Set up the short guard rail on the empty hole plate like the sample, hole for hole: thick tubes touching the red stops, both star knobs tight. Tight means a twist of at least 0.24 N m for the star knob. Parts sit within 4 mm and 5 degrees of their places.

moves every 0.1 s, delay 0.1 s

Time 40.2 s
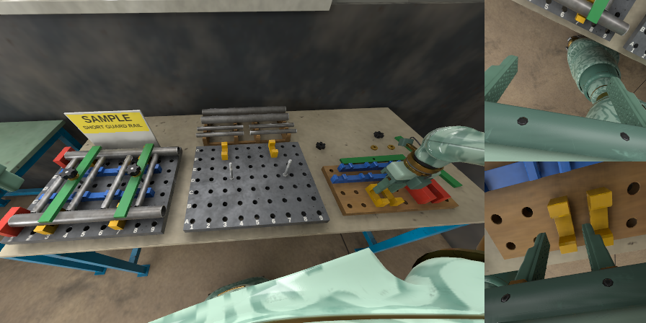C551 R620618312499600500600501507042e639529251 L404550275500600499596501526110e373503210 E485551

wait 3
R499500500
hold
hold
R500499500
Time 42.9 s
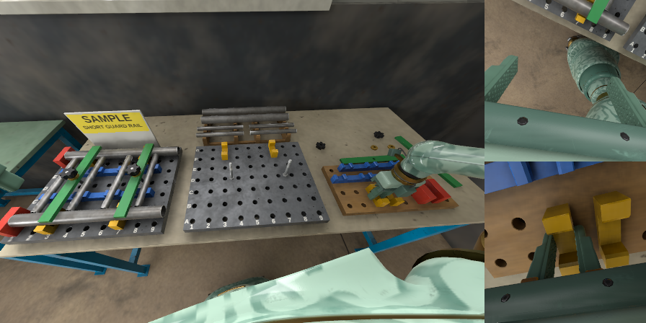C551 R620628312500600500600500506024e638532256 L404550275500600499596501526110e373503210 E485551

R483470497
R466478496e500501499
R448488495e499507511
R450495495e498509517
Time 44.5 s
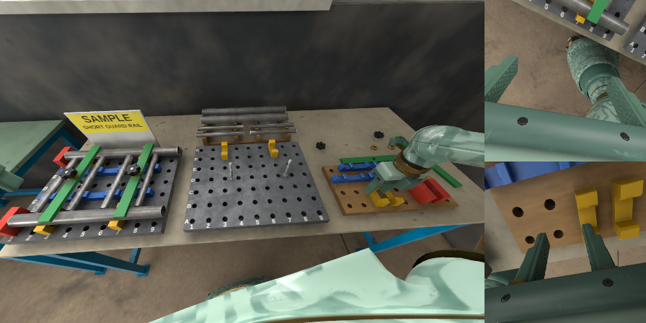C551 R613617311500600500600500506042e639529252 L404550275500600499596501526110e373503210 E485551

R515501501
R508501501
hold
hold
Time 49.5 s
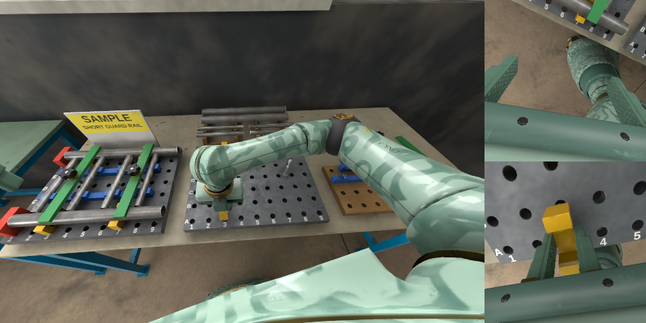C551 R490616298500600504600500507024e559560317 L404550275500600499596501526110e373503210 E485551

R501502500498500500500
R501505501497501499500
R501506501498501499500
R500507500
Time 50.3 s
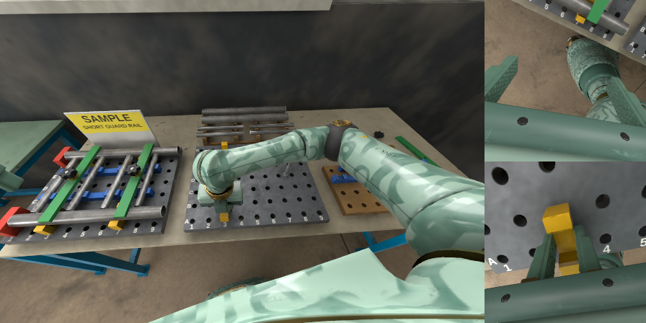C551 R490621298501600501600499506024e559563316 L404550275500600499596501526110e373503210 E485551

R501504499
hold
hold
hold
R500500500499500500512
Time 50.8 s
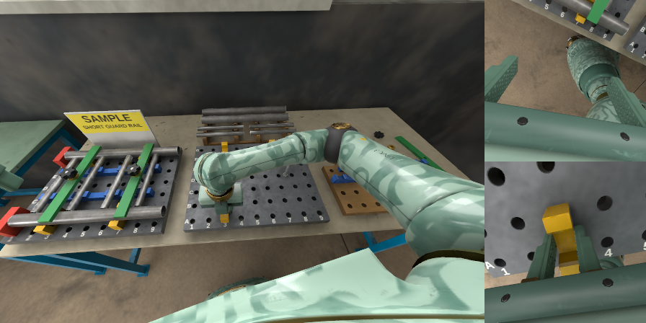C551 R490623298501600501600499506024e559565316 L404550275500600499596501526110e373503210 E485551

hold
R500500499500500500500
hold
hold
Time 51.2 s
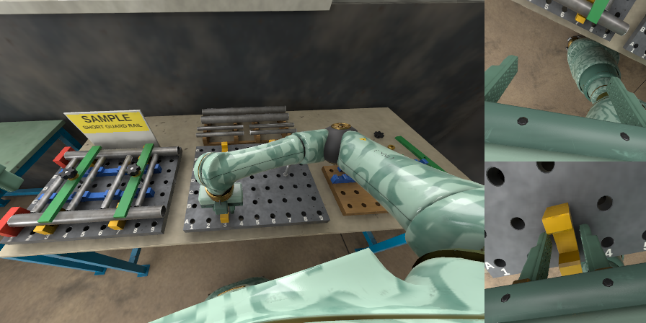C551 R490623298501600500600499506036e559565316 L404550275500600499596501526110e373503210 E485551

hold
R501486500
R503473500500500500506
R513466502e511477508
R526466505e525478506
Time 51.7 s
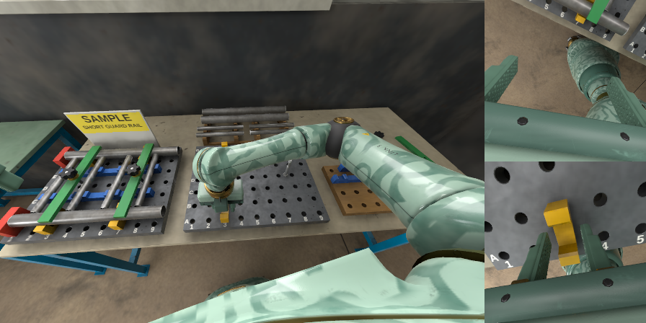C551 R491617298501600500600499506042e560560317 L404550275500600499596501526110e373503210 E485551

R542479508
R554493509
R560500509
R560501509e564500479
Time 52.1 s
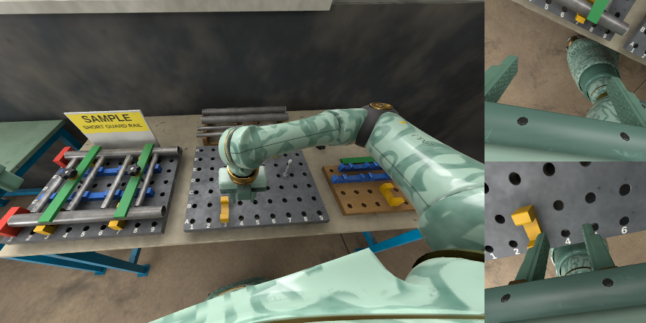C551 R507608301500600500600500506042e577554318 L404550275500600499596500526110e373503210 E485551

R560501509
R561502508
R562502508
R562502508
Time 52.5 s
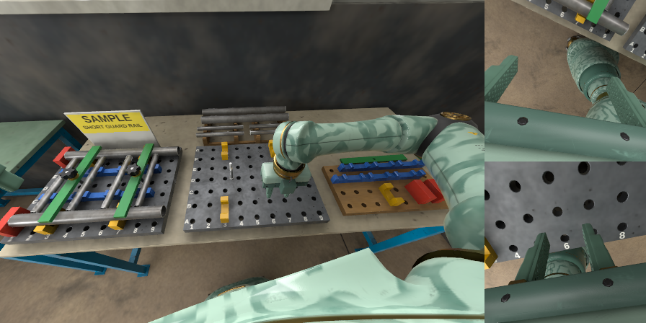C551 R533608305500600500600500506042e605552306 L404550275500600499596500526110e373503210 E485551

R562501507
R561501507501500499500
R560501506
R560501506
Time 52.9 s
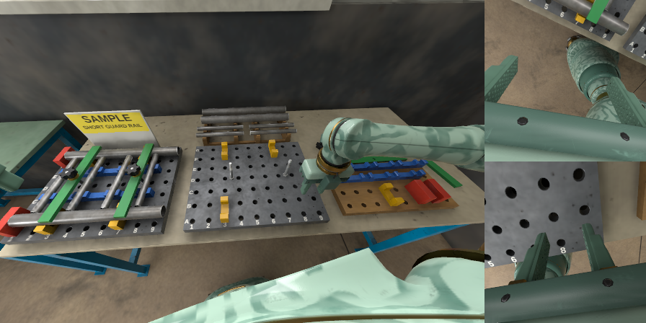C551 R559609308500600500600500506042e627545284 L404550275500600499596500526110e373503210 E485551

R560501506
R560500505
R560500505
R560501505
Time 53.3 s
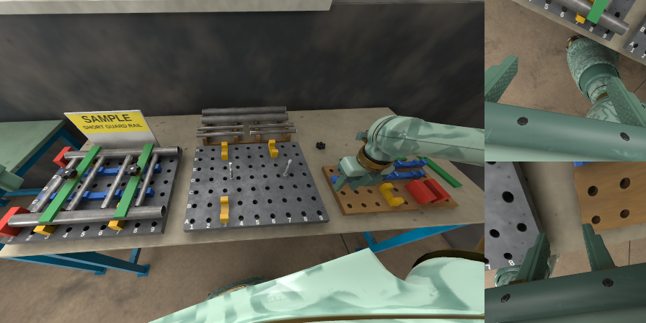C551 R586609310500600500600500506042e637534263 L404550275500600499596500526110e373503210 E485551

R560501504e504489471
R560500503
R557501503
R553503502
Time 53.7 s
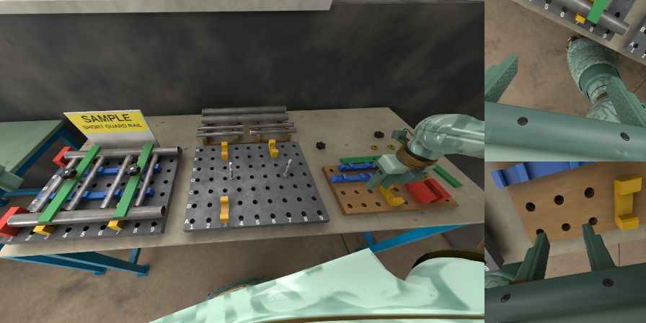C551 R612610312500600500600500506042e639528250 L404550275500600499596500526110e373503210 E485551

R544508502
R532513501
R518516500
R505515500
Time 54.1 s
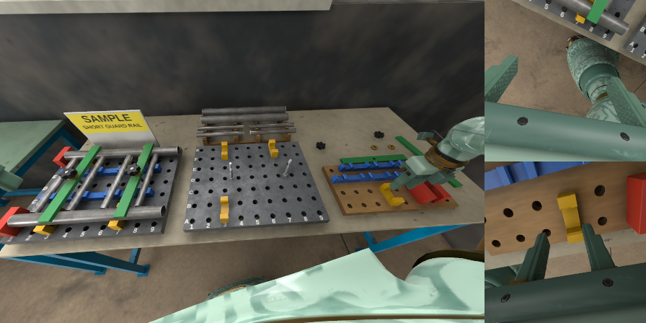C551 R631613313500600500600500506042e639527248 L404550275500600499596501526110e373503210 E485551

R500509500
hold
R499500500
hold
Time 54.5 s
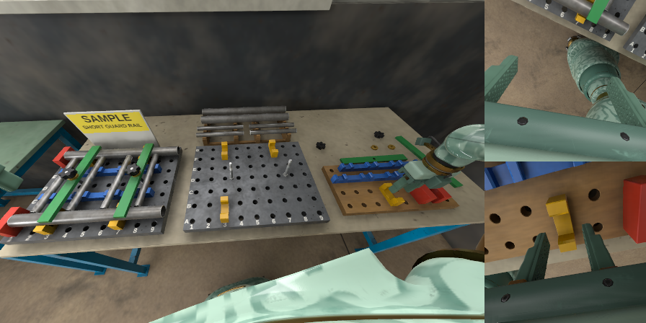C551 R633617313500600500600500506042e639528249 L404550275500600499596501526110e373503210 E485551

hold
hold
R499508500
R498516500
R498519500
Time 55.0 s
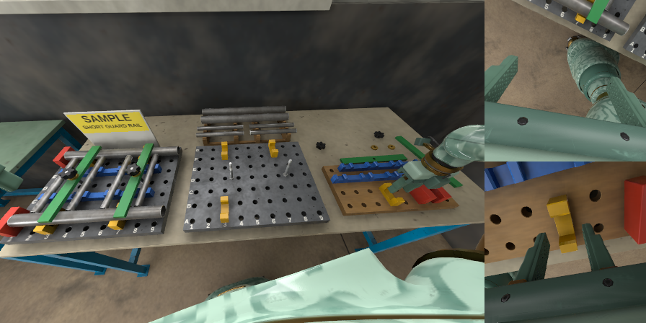C551 R633619313500600500600500506042e639528250 L404550275500600499596501526110e373503210 E485551

R499518500
R500516500
R500513500
R501507500
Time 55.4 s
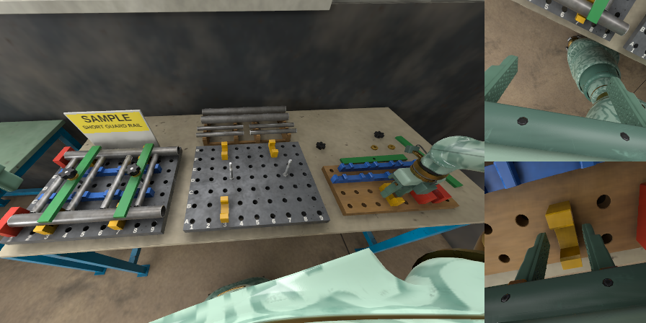C551 R632627313500600500600500506042e639531254 L404550275500600499596501526110e373503210 E485551

hold
hold
R499499499500500501460
R500499500500500501460
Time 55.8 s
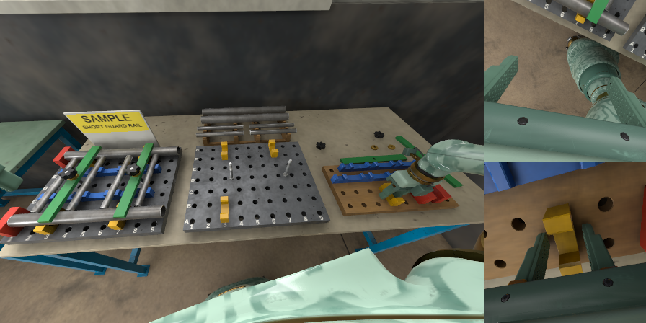C551 R632629313500600500600500506042e639531255 L404550275500600499596501526110e373503210 E485551

R500500500500500500472
hold
hold
hold
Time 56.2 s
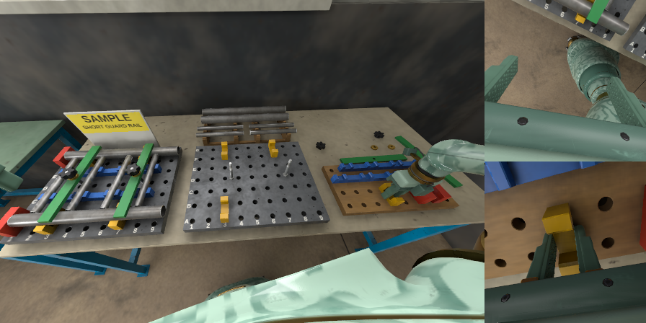C551 R632629313500600500600500506024e639531255 L404550275500600499596501526110e373503210 E485551

R500490500e501500493
R499479500
R493467501
R483461503
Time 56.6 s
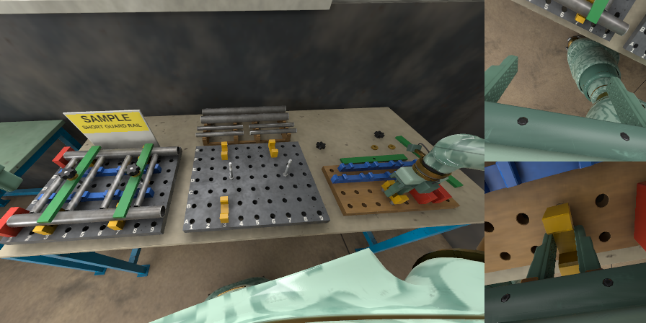C551 R632625313500600500600500506024e639531252 L404550275500600499596501526110e373503210 E485551

R466468505
R448480506
R439490504501499500500
R436494502501499501500
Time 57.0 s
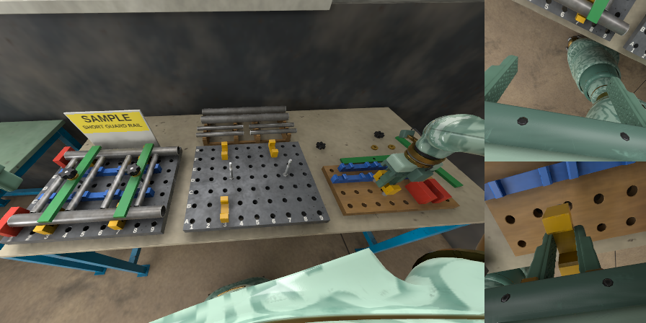C551 R615612315500600500600500506024e639529252 L404550275499600499596501526110e373503210 E485551

R436496498
R436497495
R436497493501500501500
R437497490
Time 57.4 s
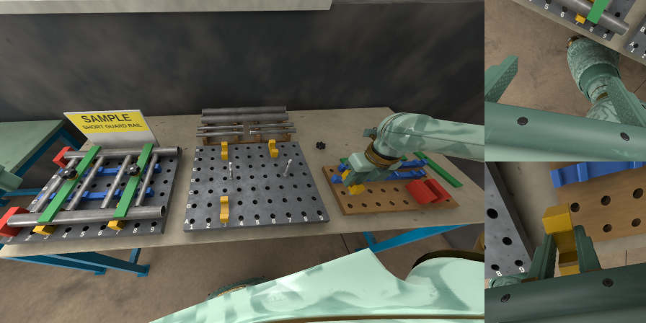C551 R586610314500600501600500507024e637534263 L404550275499600499596501526110e373503210 E485551

R438497487e482522541
R439497485e476521545
R441497483501499501500e471520545
R444499480
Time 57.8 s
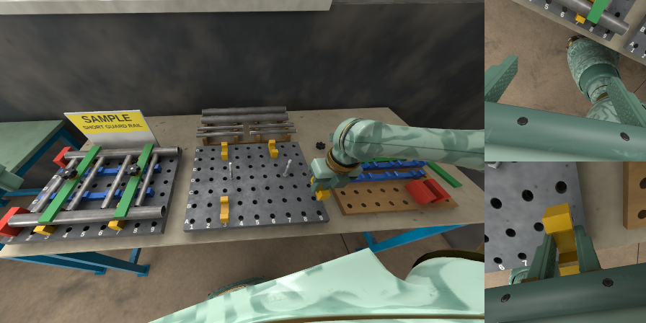C551 R560610309500600502600500507024e629544281 L404550275499600499596501526110e373503210 E485551

R452502481
R464506484
R478511489
R491512494
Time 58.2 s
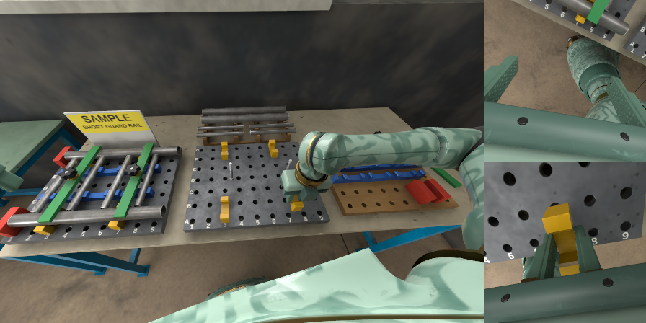C551 R541612301499600503600500508024e615552298 L404550275500600499596501526110e373503210 E485551

R498508497
hold
hold
hold
R500502500
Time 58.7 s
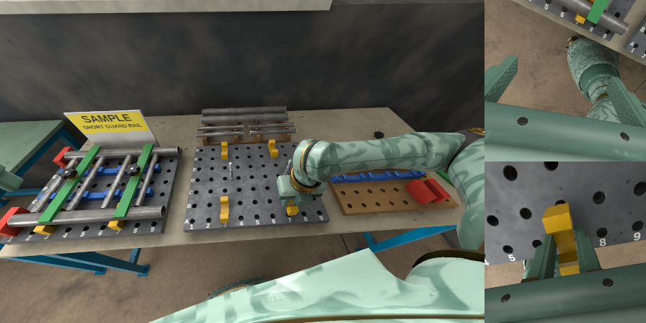C551 R540615301499600503600501508024e612555299 L404550275500600499596501526110e373503210 E485551

R500505501501501500500
R500507500
R500507500
R500507500
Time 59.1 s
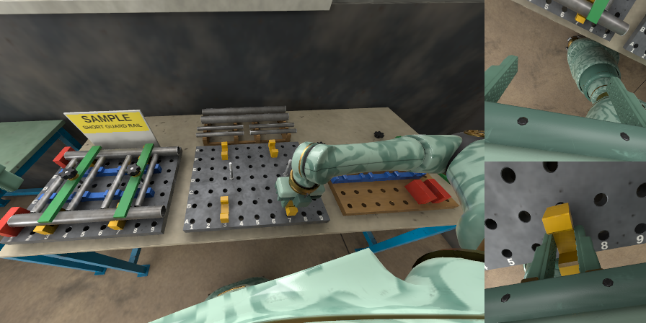C551 R540618301499600504600501507024e612557299 L404550275500600499596501526110e373503210 E485551

R500507500
R500508500
R500507500
R500504500
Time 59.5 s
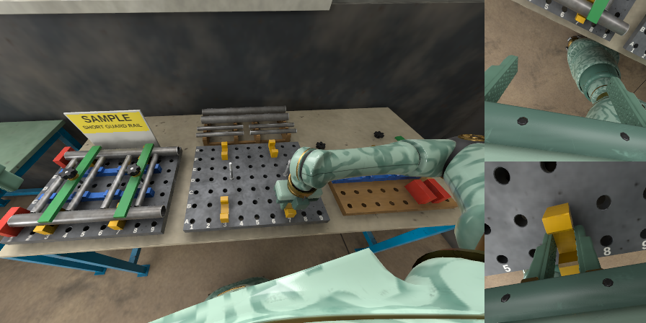C551 R540622301499600504600501507024e612559298 L404550275500600499596501526110e373503210 E485551

hold
hold
R500501500500500500512
hold
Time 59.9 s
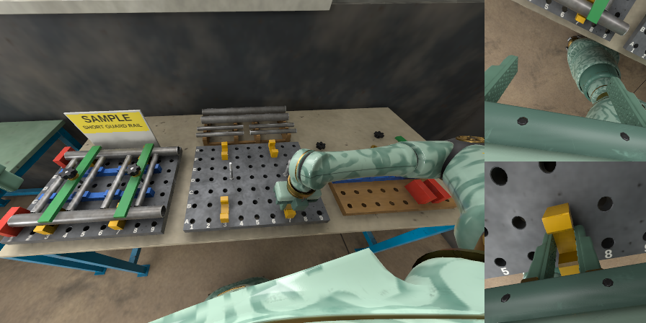C551 R540623301499600503600500507024e612559298 L404550275500600499596501526110e373503210 E485551

hold
hold
R500499499
hold
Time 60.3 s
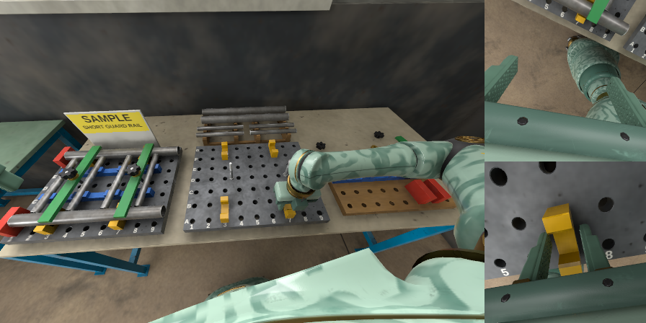C551 R540623301499600503600500507036e612559298 L404550275500600499596501526110e373503210 E485551

hold
hold
R500486500
R503471501500499500503
R514466506500493500500
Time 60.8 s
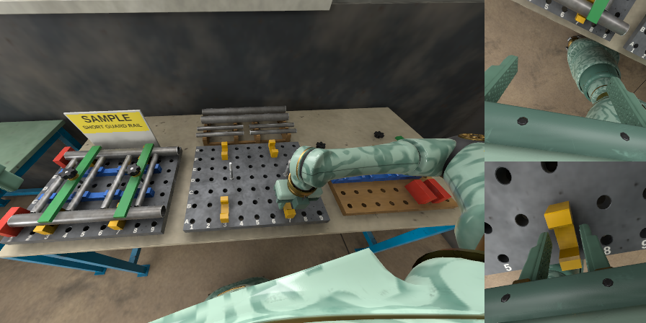C551 R540619301499600503600501507036e612558298 L404550275500600499596501526110e373503210 E485551

R528468512500486500500
R543479518500479499500
R554493522500473499500
R559499523499471499500
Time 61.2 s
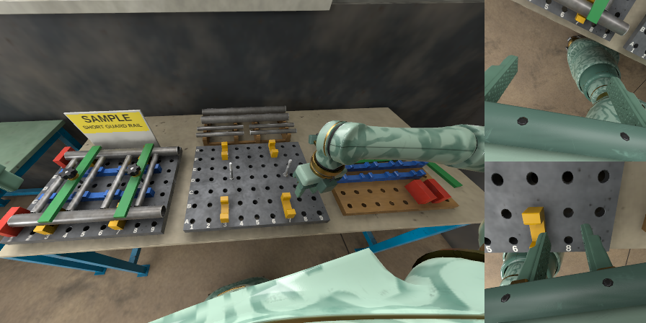C551 R554608307498600503595501532039e622548291 L404550275500600499596500526110e373503210 E485551

R559500523499471499500
R559500522500471499500
R560500522501470498500
R560500520501470498500
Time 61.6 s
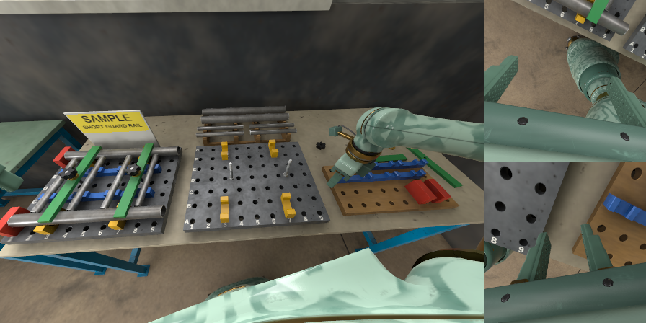C551 R580608317498600501573501569039e634539272 L404550275500600499596500526110e373503210 E485551

R560499520500470498500
R559499519500471498500
R560500518500471499500
R559501516501471499500
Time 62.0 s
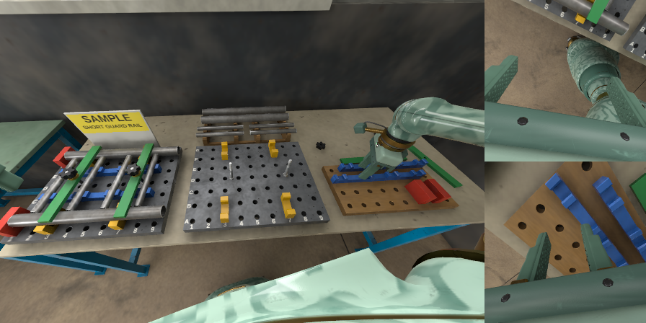C551 R606608326499600500536500593039e637534263 L404550275500600499596500526110e373503210 E485551

R556503515501472498500
R547508512501477498500
R535513509500483499500
R519516505500490499500
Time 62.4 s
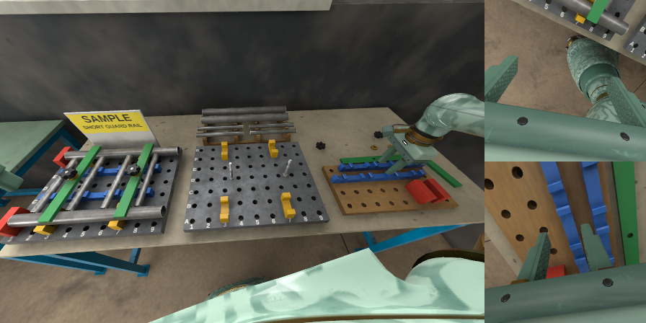C551 R628610331499600500500500600039e637533263 L404550275500600499596501526110e373503210 E485551

R506516501
R500510500
R499503500
hold
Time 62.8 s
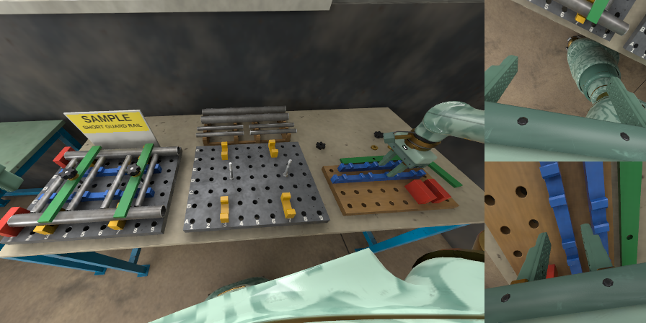C551 R632616332500600500494500600039e637535265 L404550275500600499596501526110e373503210 E485551

hold
hold
R499510499
R498520498
R499522498
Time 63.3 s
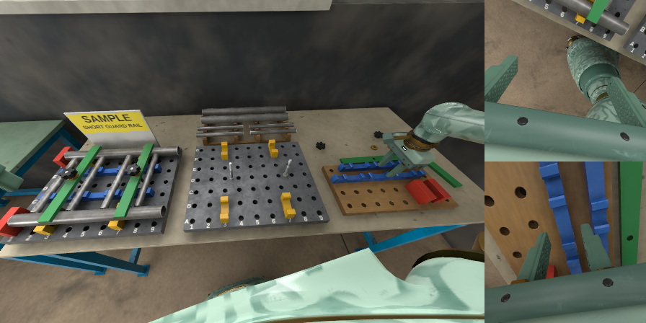C551 R631617332500600500494500600039e636535265 L404550275500600499596501526110e373503210 E485551

R500520500
R500518500
R499515499
R500508499
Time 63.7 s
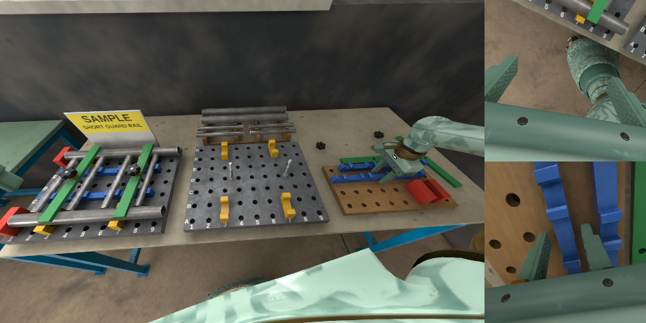C551 R631627332500600500494500600039e636538268 L404550275500600499596501526110e373503210 E485551

hold
R500500500
R500500500500500499461
hold
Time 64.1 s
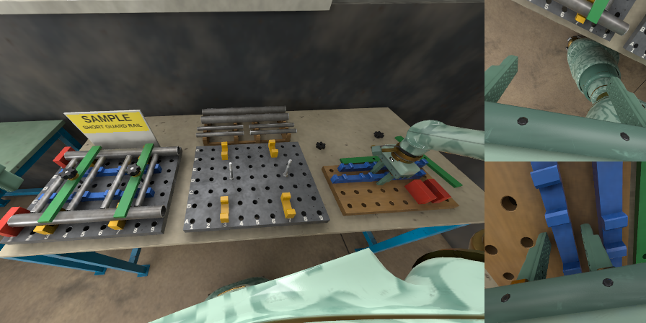C551 R631629332500600500494500600039e635539269 L404550275500600499596501526110e373503210 E485551

hold
hold
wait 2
R500490499
R499479499
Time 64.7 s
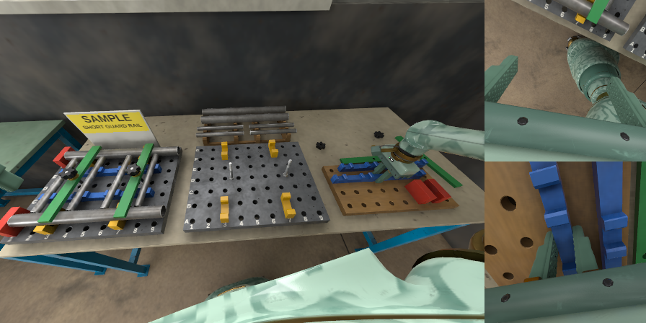C551 R631629332501600500494500600020e635539269 L404550275500600499596501526110e373503210 E485551

R492470498
R481468497
R464474496
R448485494500500501500
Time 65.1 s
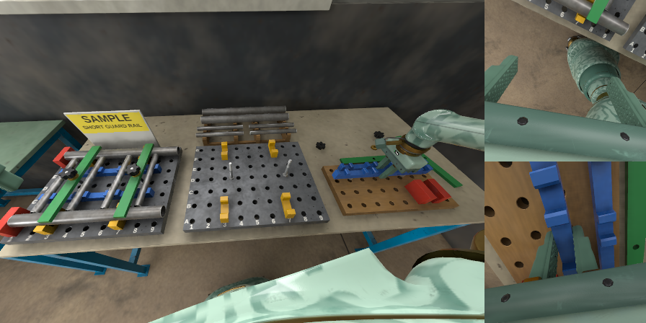C551 R627619331501600500494500600020e636535265 L404550275499600499596501526110e373503210 E485551

R440492493
R438494493
R437495493
R438495493
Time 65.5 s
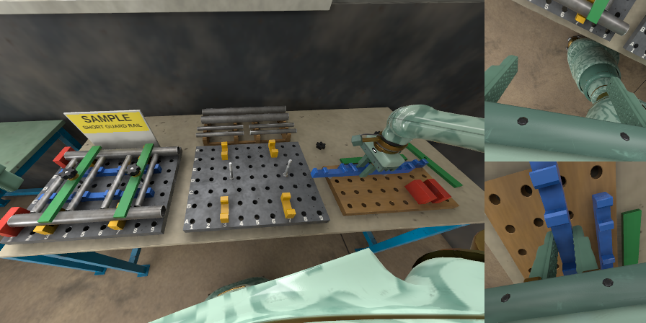C551 R603614328501600500494500600020e635537268 L404550275499600499596501526110e373503210 E485551

R438496492e488513527
R439496492501499501500e484511531
R438495493
R438495492
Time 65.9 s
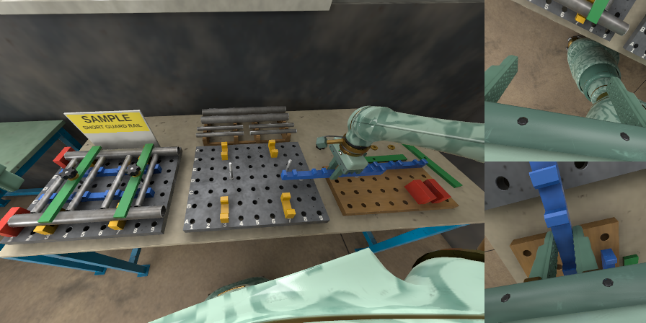C551 R577613325501600501494499600020e630543279 L404550275499600499596501526110e373503210 E485551

R439495492
R439495492
R439495492
R439495492
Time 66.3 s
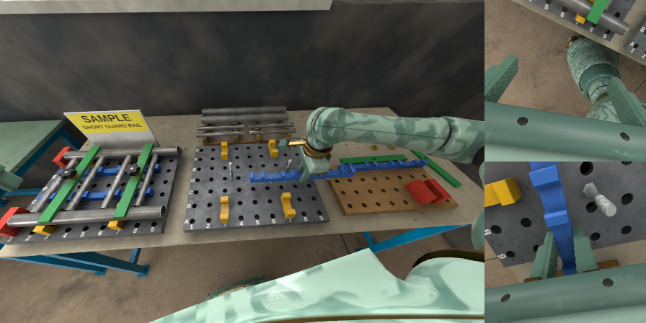C551 R550612322501600502494499600020e616549297 L404550275499600499596501526110e373503210 E485551

R441495492
R444496493
R454501493
R463506495
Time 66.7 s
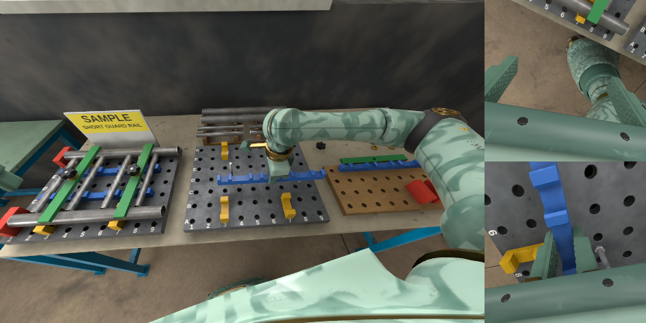C551 R524611319501600502494498600020e595552312 L404550275499600499596501526110e373503210 E485551

R479511497
R491512498
R499507499
hold
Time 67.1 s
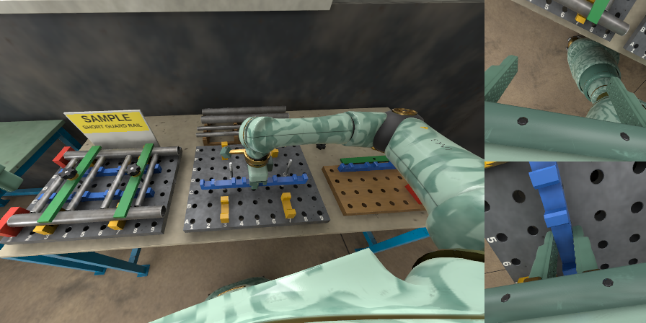C551 R513615318501600502493498600020e585556315 L404550275500600499596501526110e373503210 E485551

hold
R500498500
hold
hold
R501501500499500500500
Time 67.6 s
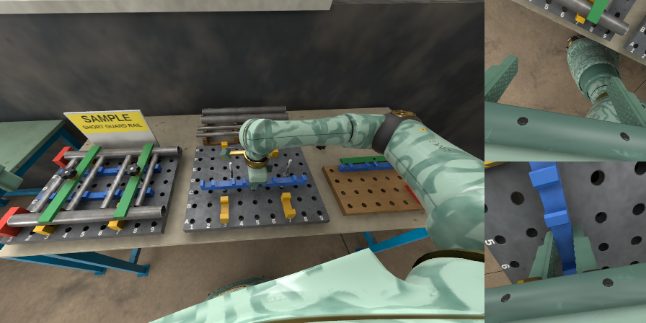C551 R513616318501600502493498600020e585556315 L404550275500600499596501526110e373503210 E485551

R502504500
R501506500
R500506500
R500507499
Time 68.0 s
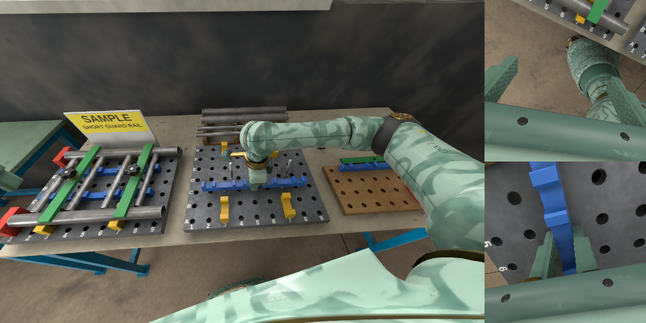C551 R514619318501600501493499600020e585557314 L404550275500600499596501526110e373503210 E485551

R500507500500500500500
R501507500
R501506499
hold
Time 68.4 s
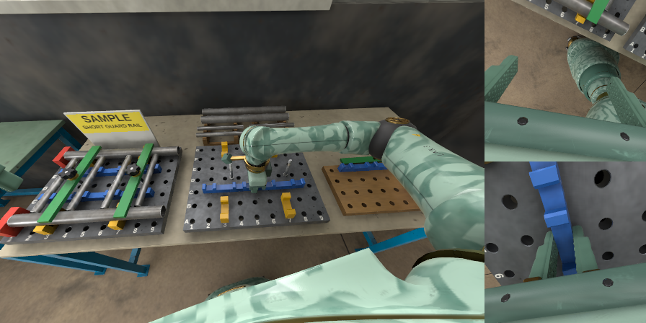C551 R514623318501600501493500600020e585560314 L404550275500600499596501526110e373503210 E485551

hold
hold
R500500500500500500512
hold
hold
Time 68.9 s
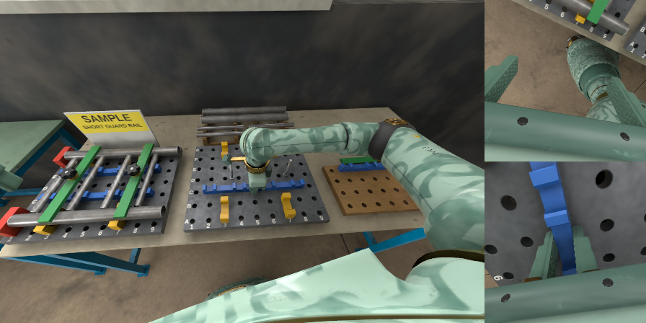C551 R514623318501600501493500600021e585560313 L404550275500600499596501526110e373503210 E485551

hold
hold
hold
R501485499500500500506
R502469499
